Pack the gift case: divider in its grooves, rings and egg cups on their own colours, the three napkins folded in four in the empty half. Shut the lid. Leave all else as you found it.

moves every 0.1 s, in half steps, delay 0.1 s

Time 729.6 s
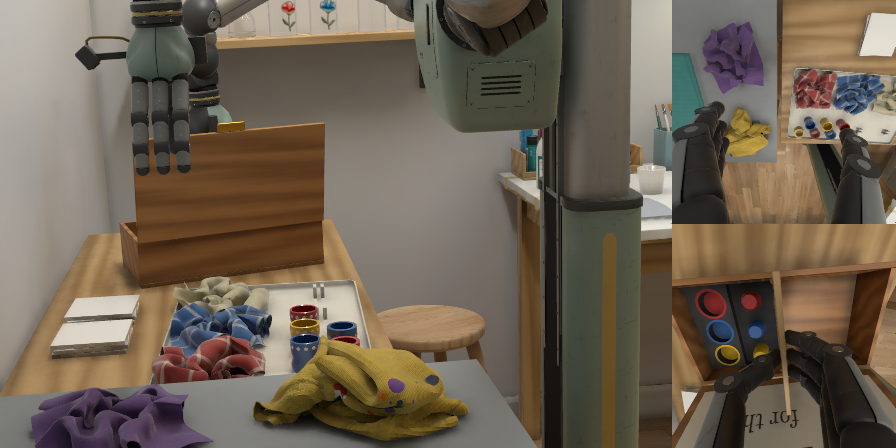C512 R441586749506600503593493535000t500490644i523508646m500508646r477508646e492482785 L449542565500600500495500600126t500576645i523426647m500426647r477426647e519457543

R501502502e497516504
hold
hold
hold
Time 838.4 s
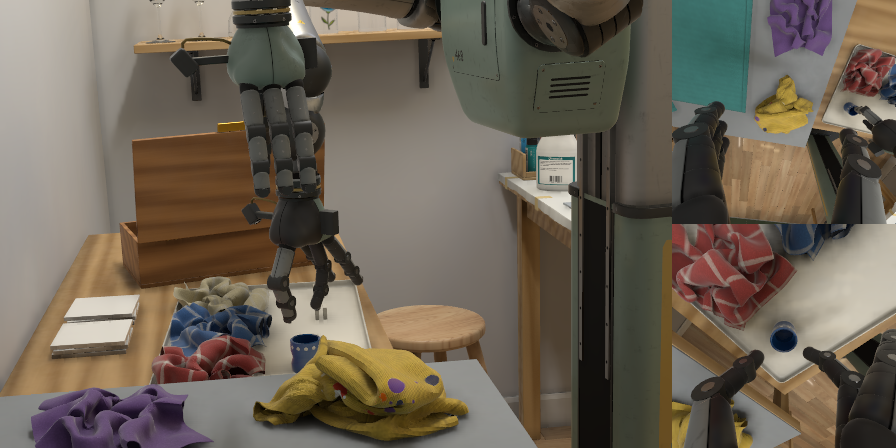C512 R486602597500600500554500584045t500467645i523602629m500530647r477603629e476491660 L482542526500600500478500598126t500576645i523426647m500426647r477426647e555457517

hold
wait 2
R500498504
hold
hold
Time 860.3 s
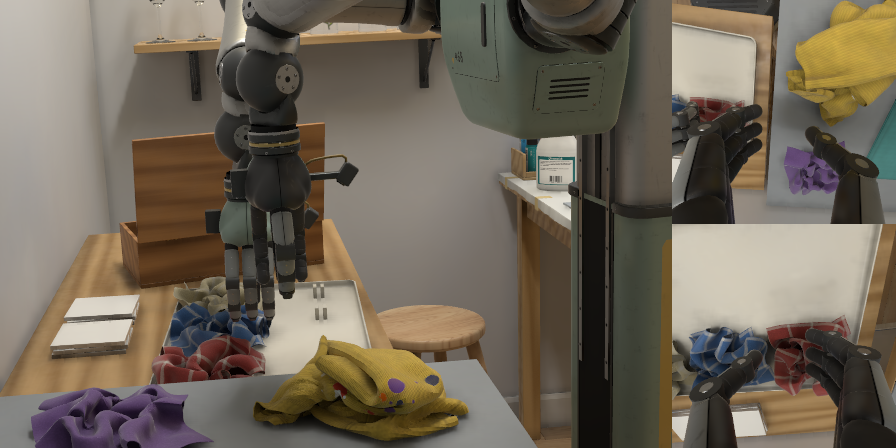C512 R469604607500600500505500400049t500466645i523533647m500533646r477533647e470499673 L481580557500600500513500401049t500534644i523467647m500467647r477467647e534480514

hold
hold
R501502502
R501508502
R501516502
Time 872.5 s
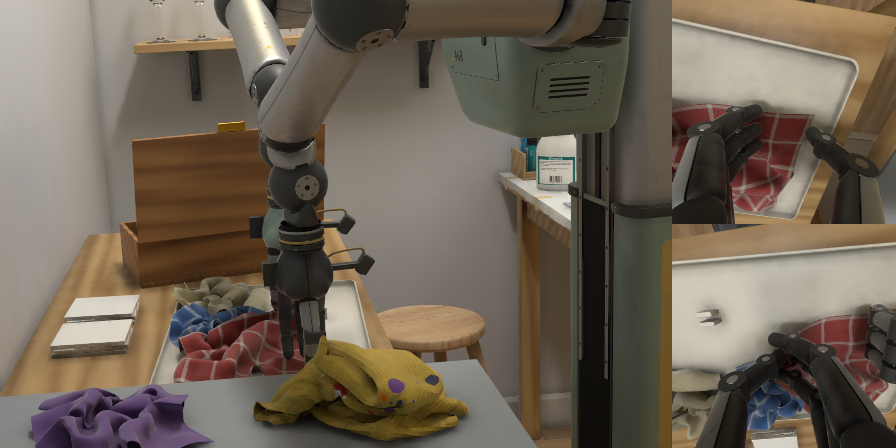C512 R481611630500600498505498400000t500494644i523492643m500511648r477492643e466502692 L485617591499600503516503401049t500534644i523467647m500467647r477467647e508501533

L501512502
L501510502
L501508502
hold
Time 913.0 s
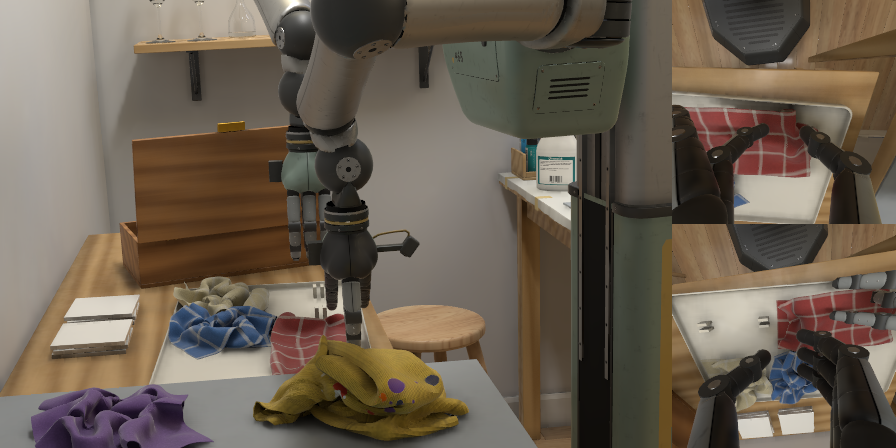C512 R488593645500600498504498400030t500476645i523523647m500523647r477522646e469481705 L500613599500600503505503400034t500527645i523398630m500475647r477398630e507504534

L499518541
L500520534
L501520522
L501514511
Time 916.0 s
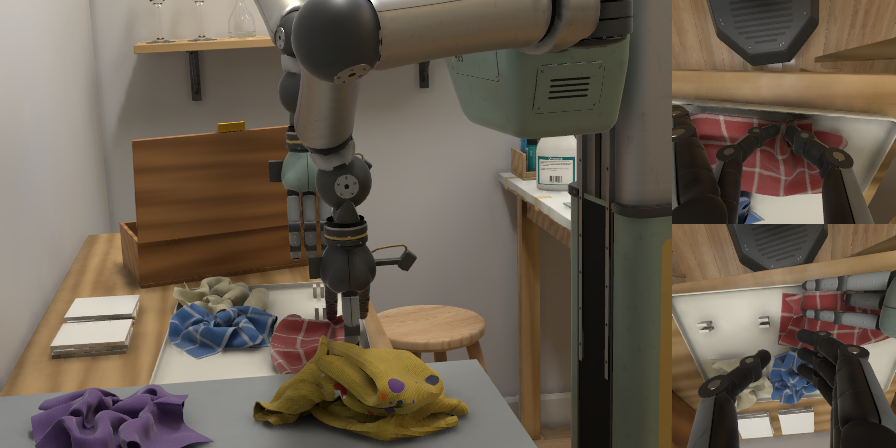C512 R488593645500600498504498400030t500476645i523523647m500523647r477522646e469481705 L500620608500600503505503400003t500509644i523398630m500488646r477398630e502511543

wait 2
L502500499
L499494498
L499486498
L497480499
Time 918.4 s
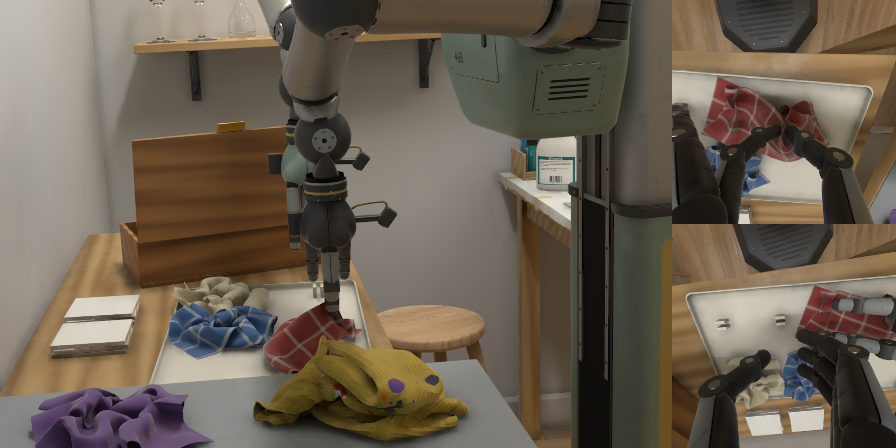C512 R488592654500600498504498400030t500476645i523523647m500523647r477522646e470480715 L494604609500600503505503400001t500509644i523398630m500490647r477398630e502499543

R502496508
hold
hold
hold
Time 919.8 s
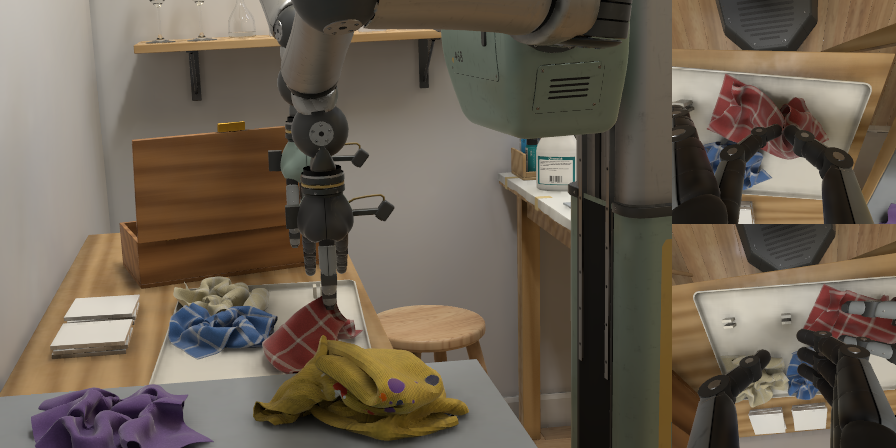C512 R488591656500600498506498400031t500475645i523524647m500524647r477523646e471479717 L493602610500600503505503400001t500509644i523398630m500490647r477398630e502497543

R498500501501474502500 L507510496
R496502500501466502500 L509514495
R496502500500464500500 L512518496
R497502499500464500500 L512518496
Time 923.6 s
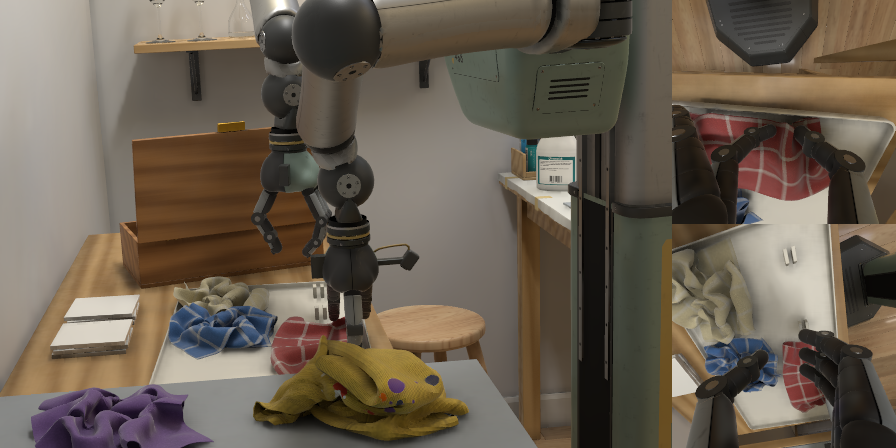C512 R481595656500600500599500487035t500473645i523525647m500525646r477525646e471477714 L501620608500600503505503400021t500522645i523398630m500483646r477398630e502510543

Lt500510500m500494500
Lt500508500m500494500
Lm500493500
Lm500493500
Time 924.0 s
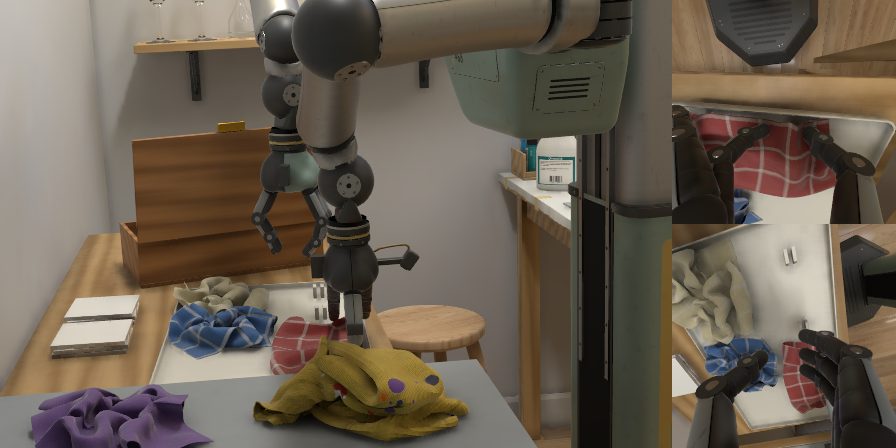C512 R481595656500600500599500487035t500473645i523525647m500525646r477525646e471477714 L501620608500600503505503400038t500531645i523398630m500476646r477398630e502510543

Lm500493500
Rt500501500i500498499m500499500r500499500
Rt500504500i500496499m500496500r500496500 L500494500
R502498499i500496500 L499486498
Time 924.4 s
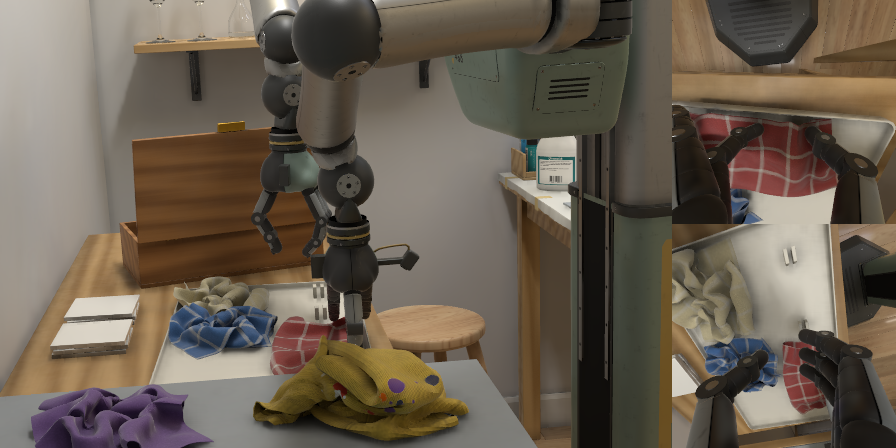C512 R481595656500600500599500487034t500473645i523525647m500525646r477525646e471477714 L501620608500600503505503400047t500533645i523398630m500468646r477398630e502510543

Rt500501500i500499500m500500501r500500501 L498476496500502500500
R501500497t500506499i500497500m500498500r500498500 L495468496500504500500
R503500496t500502500i500499500m500499500r500499500 L493470495500512500500
R503500496t500505499i500497499m500497499r500497499 L487476493500520500500
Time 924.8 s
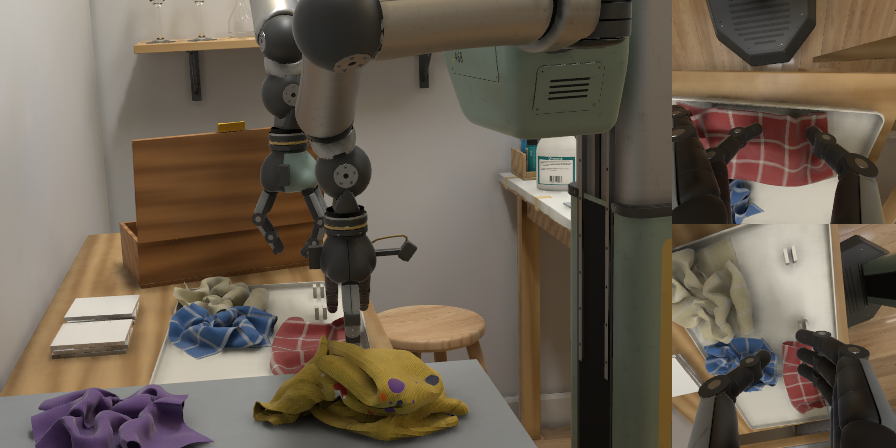C512 R481595656500600500599500487029t500476644i523522646m500523647r477523647e471477713 L500615607500600503503503400049t500534645i523398630m500467646r477398630e503507541

R503500496t500500501i500500501m500499500r500499500 L484484491500528500500
R500500496 L480488488498534501500
R501500493i500501501 L483490489498536501500e500478500
R501500493t500499500 L481490490500538500500
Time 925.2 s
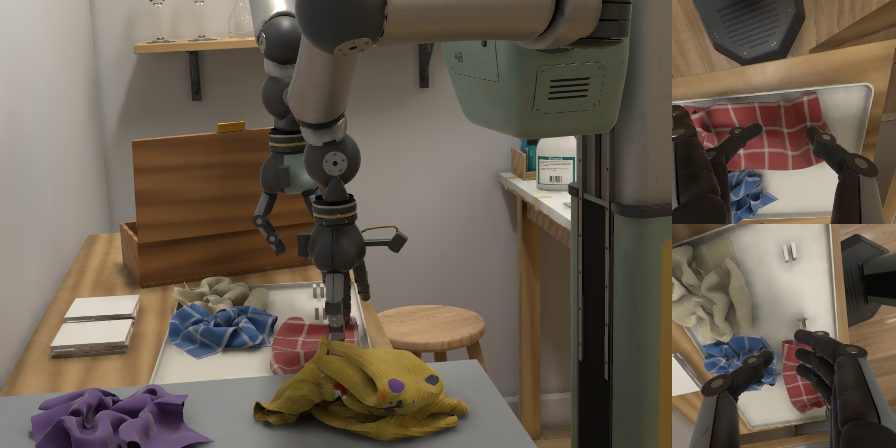C512 R481595655500600500599500487025t500478645i523521647m500521646r477521646e471477712 L496611605500600502483502401049t500534645i523398630m500467646r477398630e504503540

R502502490 L479490491500538500500
R500504487 L481492490500536500500
R499506480 L481490490500536500500
R499510478500502500500 L480490488498536501500
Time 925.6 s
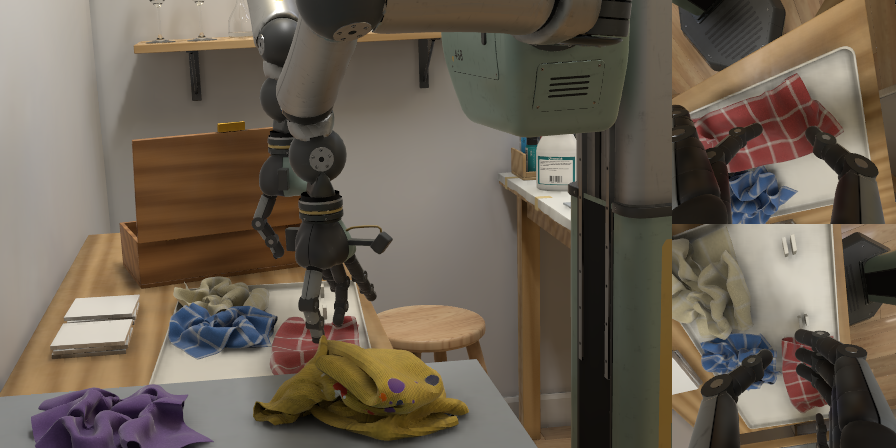C512 R481596652500600500599500487026t500478645i523521647m500521646r477521646e470478710 L492609603501600502456502410049t500534645i523398630m500467646r477398630e504499540

R500512475 L481492490498536501500
R498514471e495508466 L483492489500538500500
R498514467 L481490490500538500500
R497516465500502500500 L481490490500536500500e500480504
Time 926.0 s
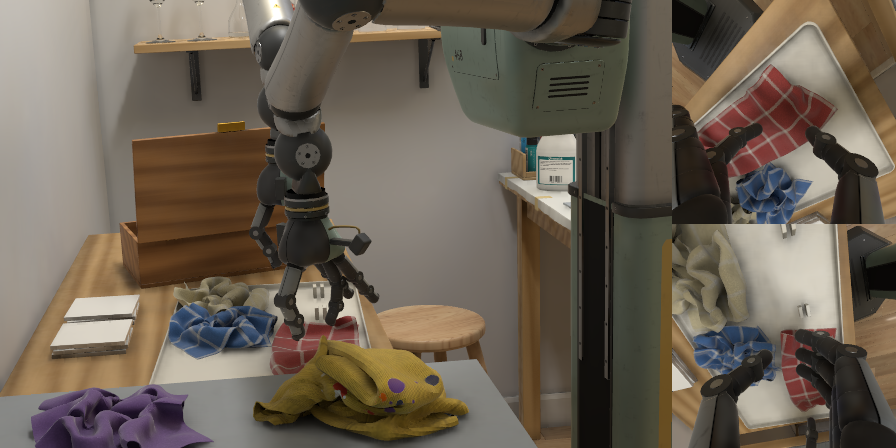C512 R480599647500600500599500486026t500477645i523521647m500521646r477521646e469480703 L487608600501600501433501426049t500534645i523398630m500467646r477398630e504496540

R497516465 L481490490500536500500
R499516469498502501500 L481490490499536503500
R499512473 L481490490499536503500
R500512475500502500500 L481490490500536500500
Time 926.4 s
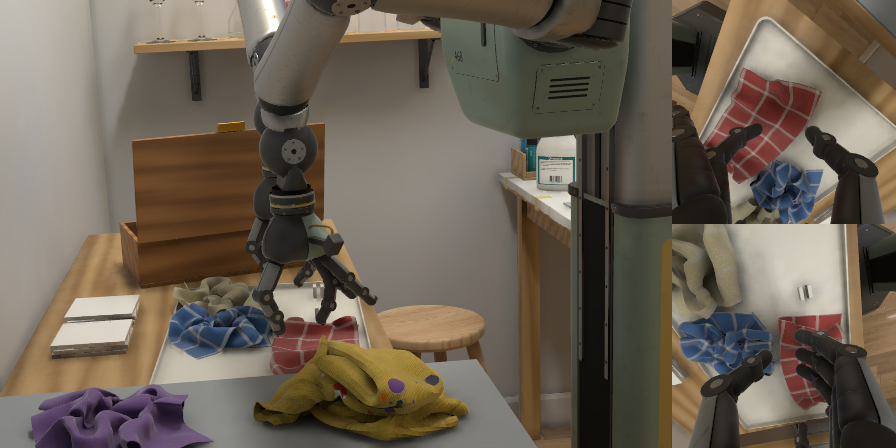C512 R479603639500600500599500485026t500477645i523521647m500521646r477521646e468483696 L483606598500600501415501447049t500534645i523398630m500467646r477398630e505492541

R499508480 L482492492500536500500
R500506487 L485494492500532500500
R500504491 L487494493498524501500
R502502495 L491494496498516501500
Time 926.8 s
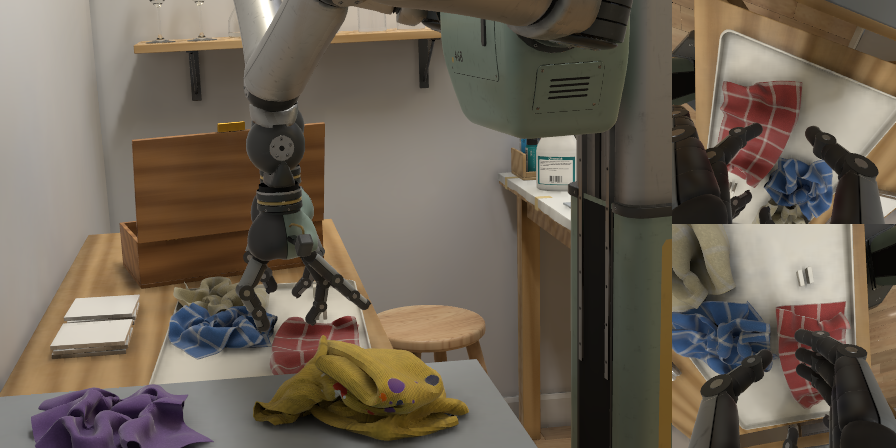C512 R479605635500600500599500484026t500477645i523521647m500521646r477521646e468486692 L478604596500600500404500471049t500534645i523398630m500467646r477398630e505490541

hold
hold
hold
hold
hold
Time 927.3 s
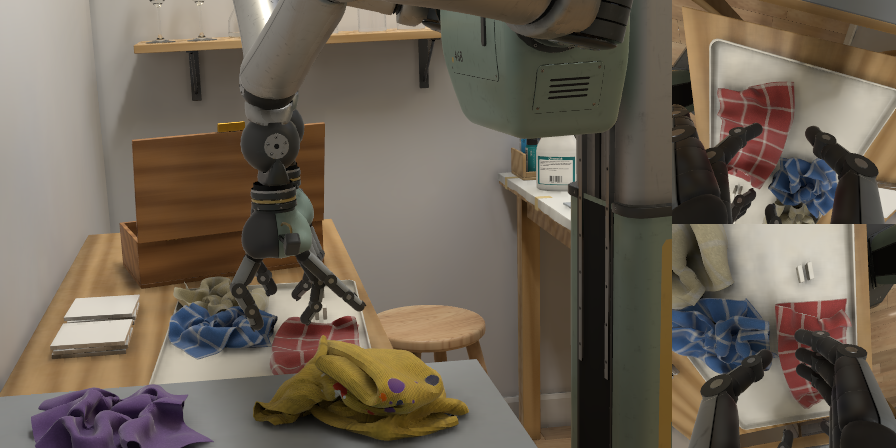C512 R479605634500600500599500484026t500477645i523521647m500521646r477521646e468486691 L477604595500600500402500478049t500534645i523398630m500467646r477398630e505489541

L504498503
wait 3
Lt500490500i500502502m500505501r500502502
Li500508507r500508507
Lt500490500m500506501
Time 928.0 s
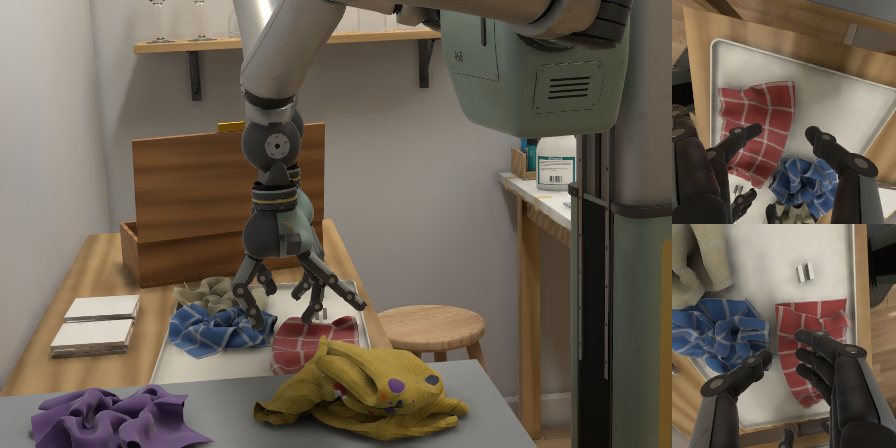C512 R479605634500600500599500484026t500477645i523521647m500521646r477521646e468486691 L477604595500600500402500478047t500533645i523398630m500468646r477399631e505489541

Li500509507m500507500r500509507
Li500509506m500507499r500509506
Li500509506r500509506
Li500509506r500509506
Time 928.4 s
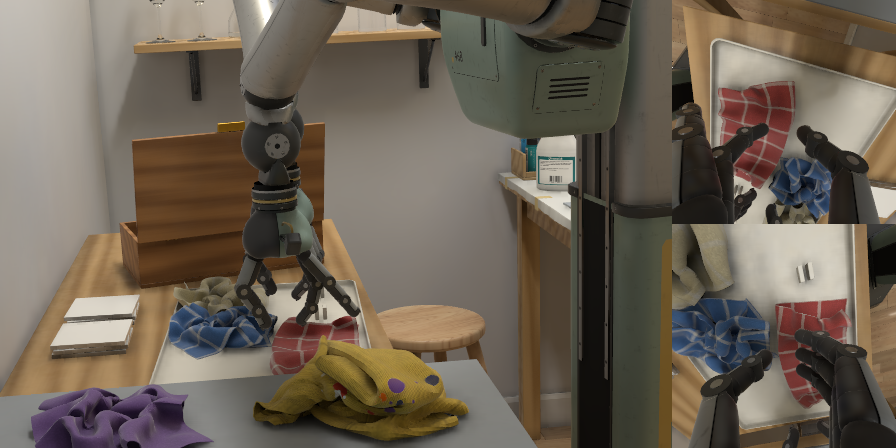C512 R479605634500600500599500484026t500477645i523521647m500521646r477521646e468486691 L477604595500600500402500478030t500524645i523408638m500476647r477409638e505489541

Li500509505r500509505
Li500510505m500501500r500510505
Li500510505r500510505
Li500510504r500510504
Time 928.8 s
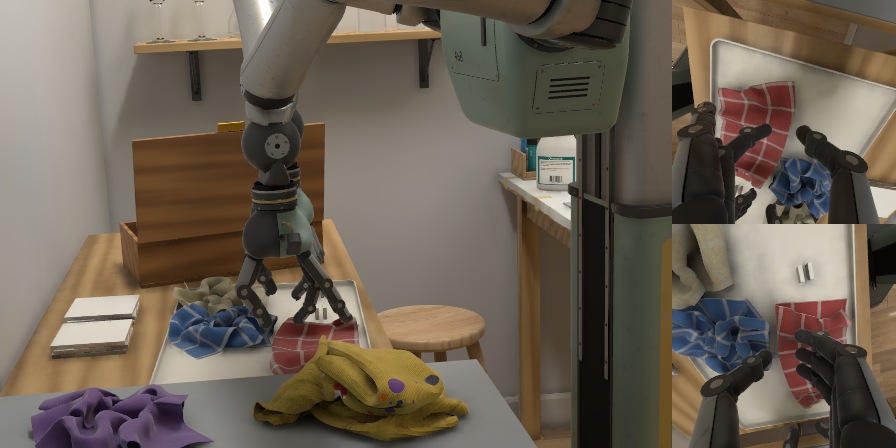C512 R479605634500600500599500484026t500477645i523521647m500521646r477521646e468486691 L477604595500600500402500478027t500523645i523420645m500478646r477420645e505489541

Li500510504r500510504
R502500499 Li500510504r500510504
R503508501 L501506502i500510503r500510503
R505518502499500498500 L501518502502498499500i500510503r500510503
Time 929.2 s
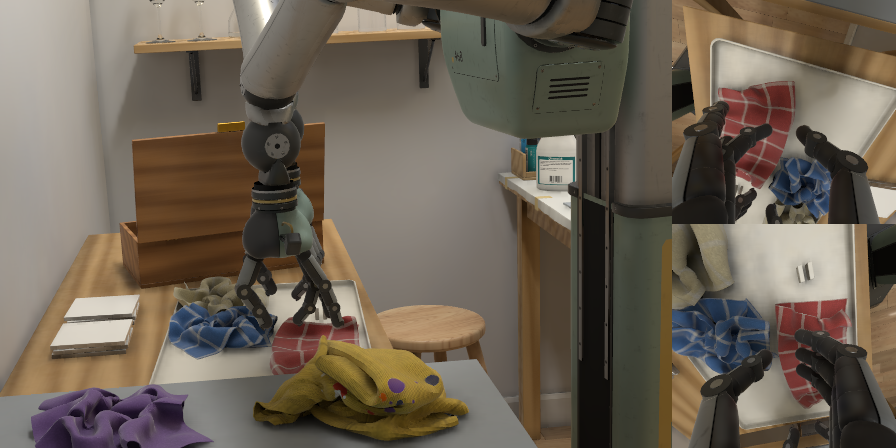C512 R479605634500600500599500484026t500477645i523521647m500521646r477521646e468486691 L477604595500600500402500478027t500523645i523431650m500479646r477431650e505489541

R505528502500502496500 L501530502501496497500i500510503r500510503e491516509
R507536501499502494500 L501536502501496497500i500510502r500511502e489522513
R507536501497500495500 L501536502501498497500i500511502r500510502
R505532502498500496500 L503534501501498497500
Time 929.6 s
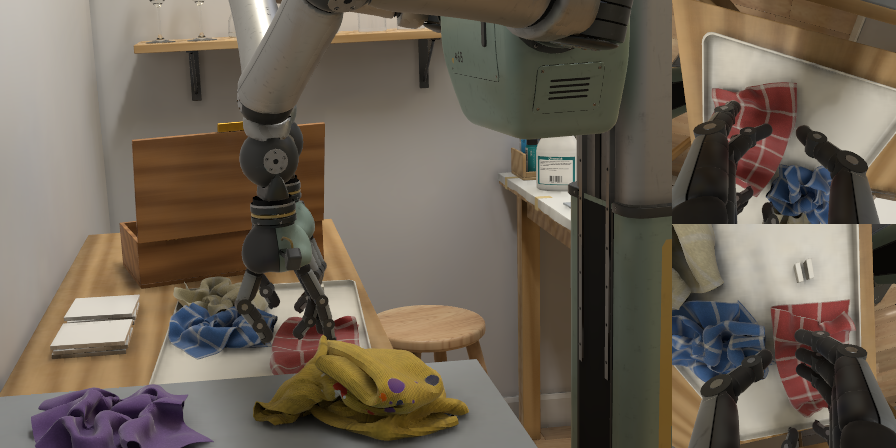C512 R480611634503600500599497483026t500477645i523521647m500521646r477521646e467491690 L477610595502600500403502476027t500523645i523443653m500479646r477443653e503492543

R503524501 L503526501500498500500i500508501r500507501
R503518501 L503518501i500506500
R503516501 L503516501i500505500
R503516501 L503516501i500504500r500503500e499526498
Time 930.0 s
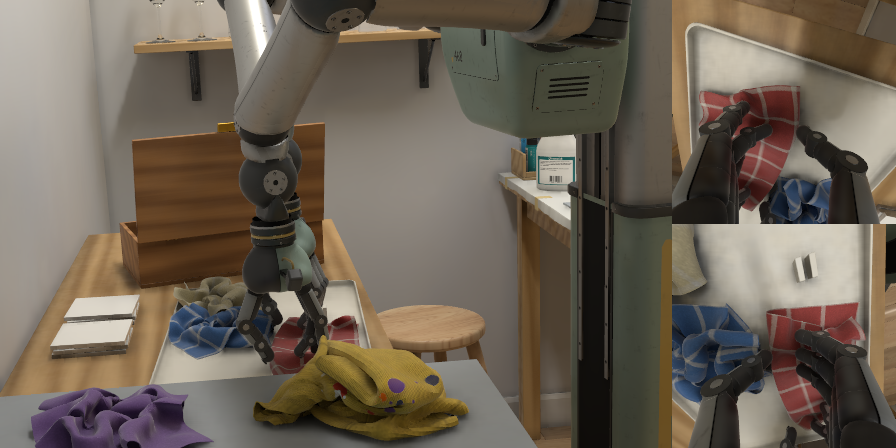C512 R480617634505600499598495483026t500477645i523521647m500521646r477521646e466496690 L477616595502600501403502475027t500523645i523453654m500479646r477452655e502497544

R501512502e498524505 L501512502i500504500e500530496
R501508502e497526511 L500508500i500504500e502522495
Re498516505 Lr500503500e501512497
L503506501i500504500
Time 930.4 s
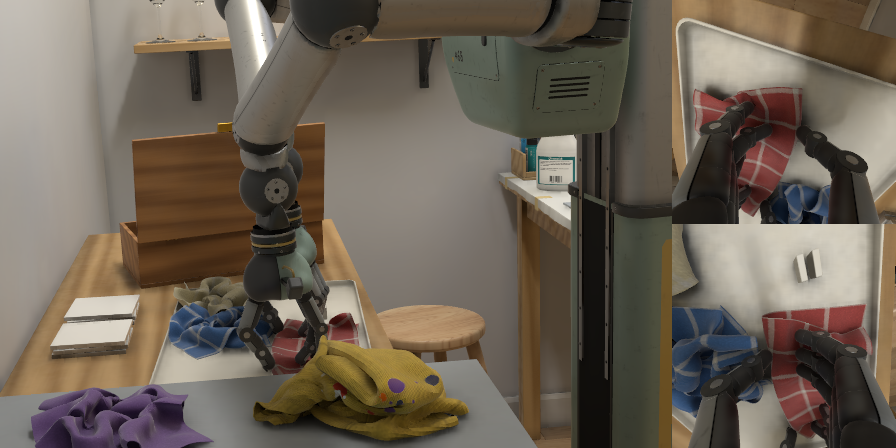C512 R481620634505600499598495483026t500477645i523521647m500521646r477521646e466500691 L477618595503600501403503475027t500523645i523457654m500479646r477453654e502501542

hold
Lr500504500
L502502499r500504500
L500490500
L500480500i500503499r500505500
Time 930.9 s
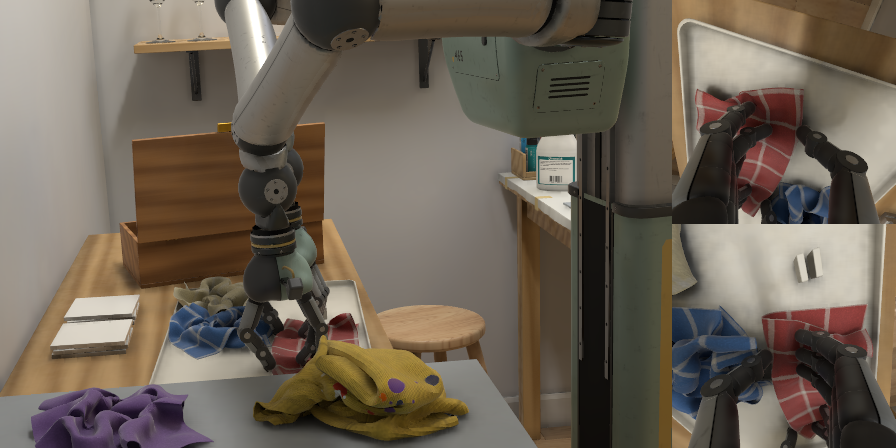C512 R480620634505600499598495483026t500477645i523521647m500521646r477521646e466500691 L477618595503600501403504475027t500524645i523459654m500479646r477455654e502502542

L501482502i500502499r500504500
L503490501i500502499
Li500504499r500503499
Li500504499
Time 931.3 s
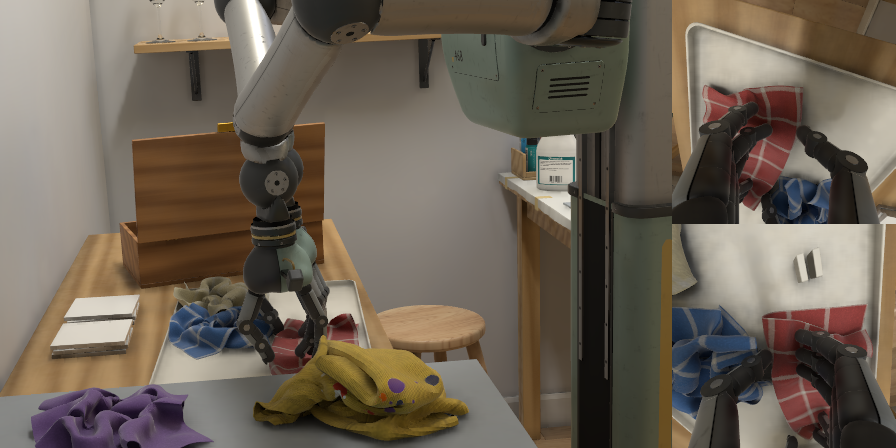C512 R480620634505600499598495483026t500477645i523521647m500521646r477521646e466500691 L477616595502600501403502475027t500524645i523462653m500479646r477459654e503500542

Li500504499r500502499
Li500504499r500503499
Li500504499r500504499
Li500504499r500504499
Li500498499r500496499
Li500503499r500504499
Li500504499r500505499
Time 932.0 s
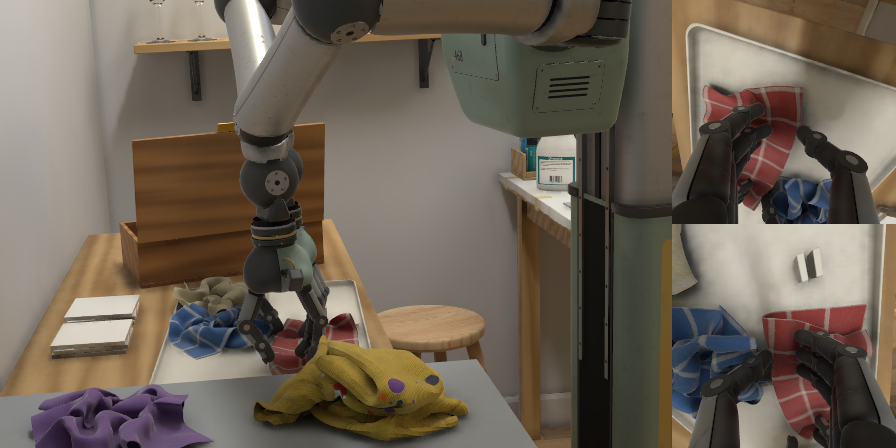C512 R480620634505600499598495483026t500477645i523521647m500521646r477521646e466500691 L477616595502600501403502475027t500524645i523468651m500479646r477464652e503500542

Li500505499
Li500504499r500505499
Li500503499r500504499
Li500503499r500503499
Li500502499r500503499
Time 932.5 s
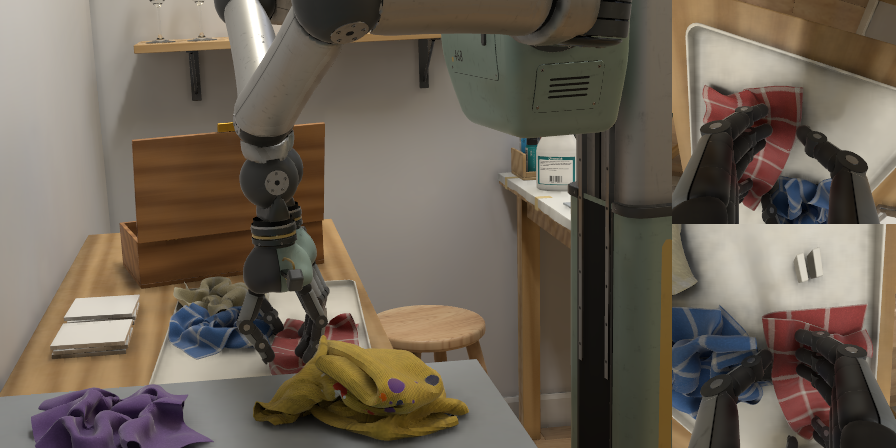C512 R480620634505600499598495483026t500477645i523521647m500521646r477521646e466500691 L477616595502600501403502475027t500524645i523475649m500479646r477472650e503500542

Li500502499r500503499
Li500502498r500503499
Li500502498r500502499
Li500502498r500502499
Li500502499r500502499
Lr500502498
L501500502
L501504502r500502498
R501500502 L503508501
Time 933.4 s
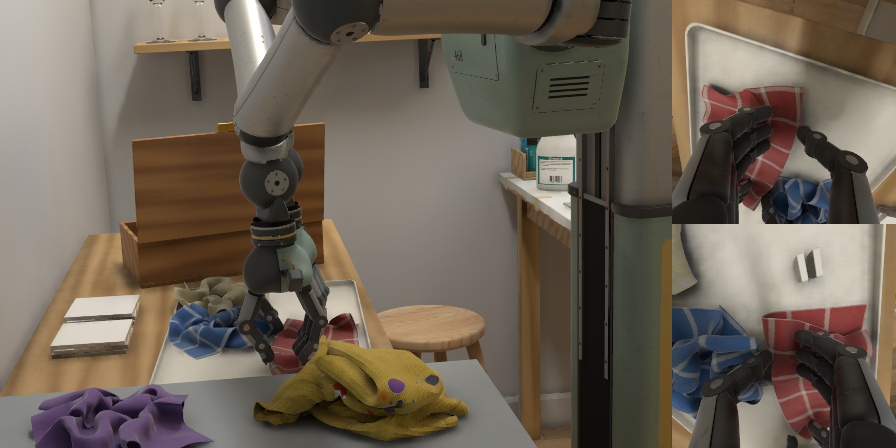C512 R480620634505600499598495483026t500477645i523521647m500521646r477521646e466500691 L477616595502600501403502475027t500524645i523479647m500479646r477478647e503500542

L503510501
R503500501 L501510502
R503500501 L501508502
L503508501
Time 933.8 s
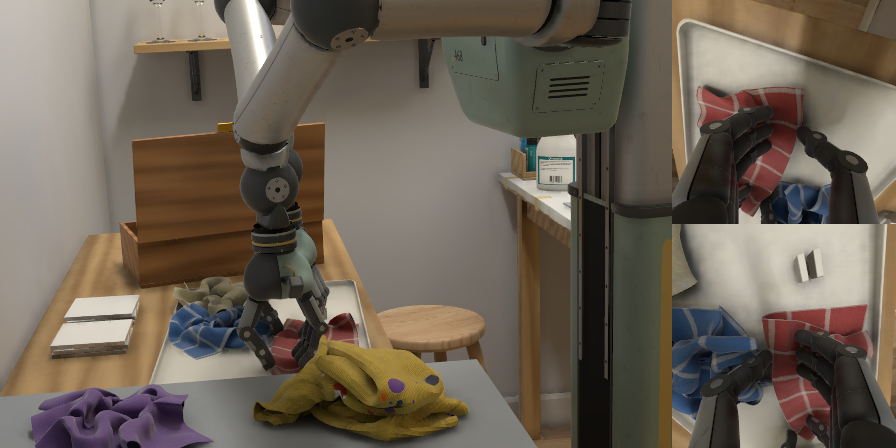C512 R480621634505600499598495483026t500477645i523521647m500521646r477521646e466501691 L477618595502600501403502475027t500524645i523479647m500479646r477479646e502501542

L502506499
hold
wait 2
R500502500 L503500501
R500504500 L501502502
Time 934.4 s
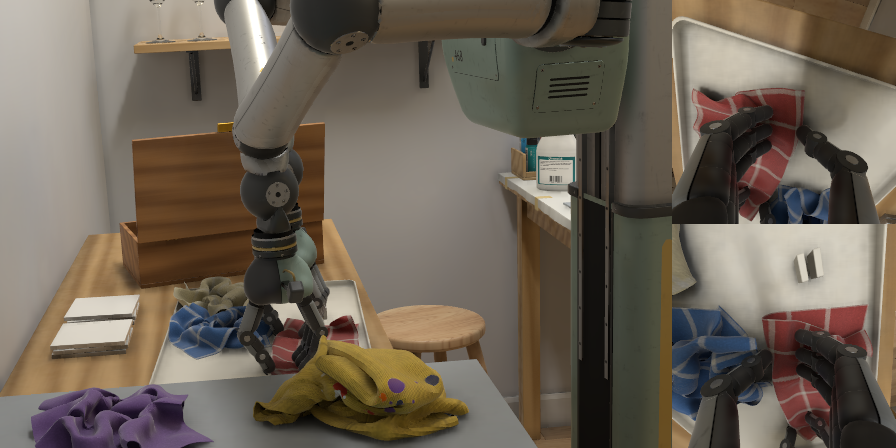C512 R480621634505600499598495483026t500477645i523521647m500521646r477521646e466501691 L477619595502600501403502475027t500523645i523479647m500479646r477479646e502502542

hold
L503502501t500499500
R503502501i500500499
Rt500499501
Lt500498500
L503504501
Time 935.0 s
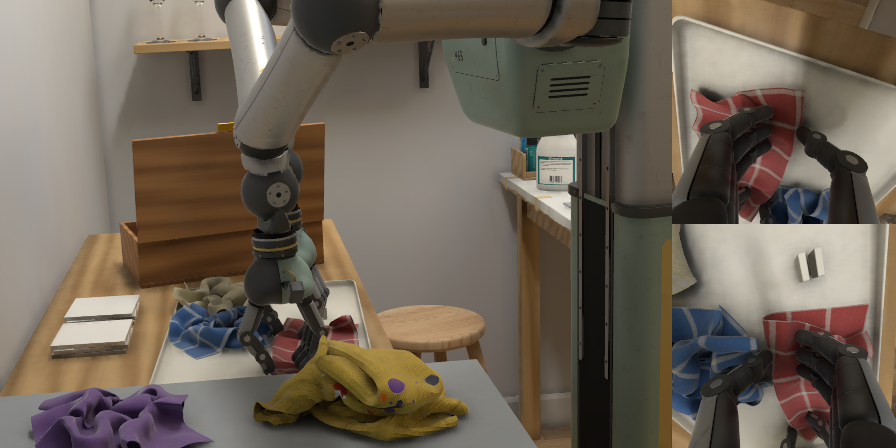C512 R480621634505600499598495483025t500478645i523521646m500521646r477521646e466501691 L477620595502600501403502475026t500523645i523479647m500479646r477479646e502503542

L503506501
Rt500498501i500500501
Lt500500501
hold
Lt500501501
Rt500499500i500495500m500496501r500496501 Lt500502501
Rt500507501i500496501m500495500 Lt500503501
Rt500508500i500496501m500494500r500496501
Ri500495500m500493499r500495500 Lt500504501
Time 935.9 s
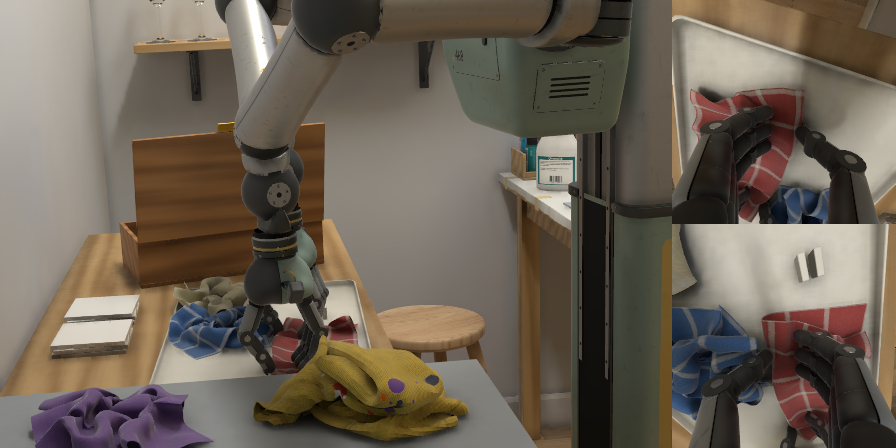C512 R480621634504600499598495483023t500478645i523518647m500518647r477519647e466501691 L477620595501600500403501475026t500522645i523479647m500479646r477479646e502503542

Ri500494500m500493499r500494500
Rt500504500i500494499m500493498r500494499
Rt500504500i500495499m500493498r500495499 Lt500504500
Rt500505500m500493498
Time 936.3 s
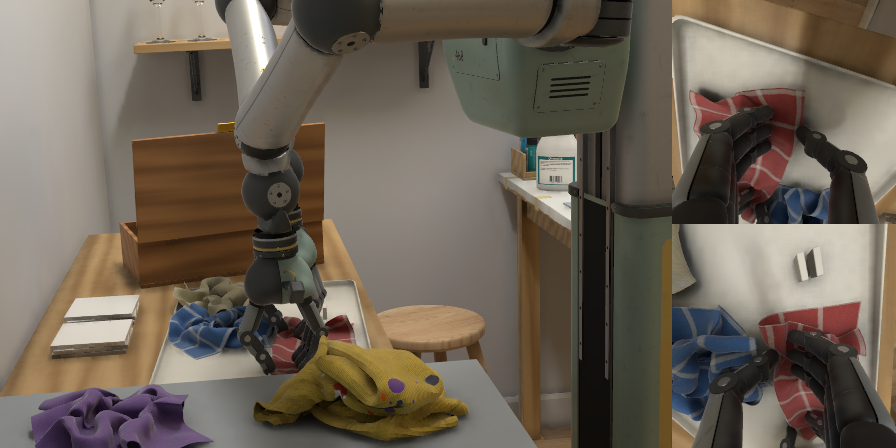C512 R480621634505600499598495483008t500485645i523513647m500511646r477513647e466501691 L477620595501600500403501475026t500523645i523479646m500479646r477479646e502503542

Rt500505500i500498500
Rt500505500 Lt500504501
Lt500503502
Rm500497499 Lt500502502
Rt500504499 Lt500501503
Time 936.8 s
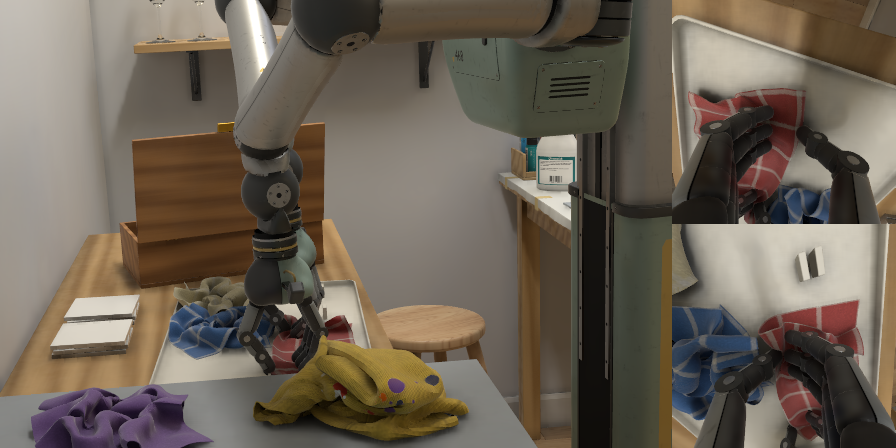C512 R480621634505600499598495483001t500489646i523510647m500508645r477510647e466501691 L477620595502600501403502475026t500523645i523479646m500479646r477479646e502503542

Rt500505499 Lt500500503
Rt500506499
Rt500506499
Rt500506499 Lt500502500
Rt500507499 Lt500499499i500504501m500504501r500504501
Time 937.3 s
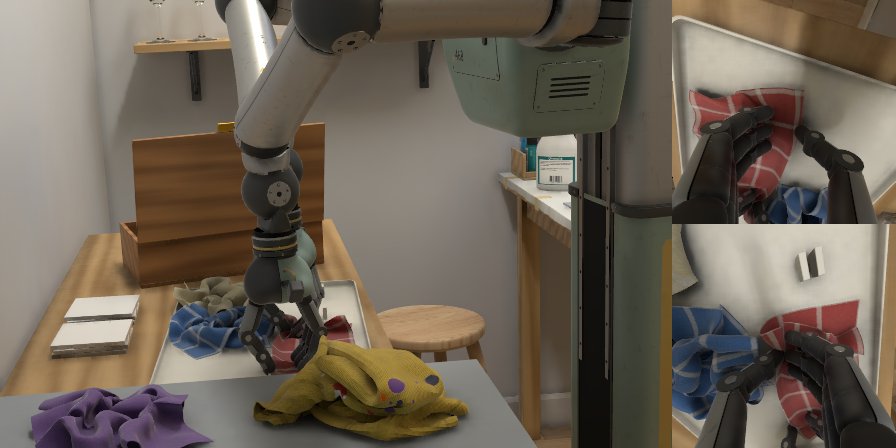C512 R480621634504600499599495483000t500490646i523510647m500508646r477510647e466501691 L477619595501600500403501475025t500522646i523479646m500479646r477479646e502502542

Lt500489498m500505500
Li500504501m500505500r500504501
Li500505500m500506499r500504501
Lt500493499i500505500m500506499r500505500
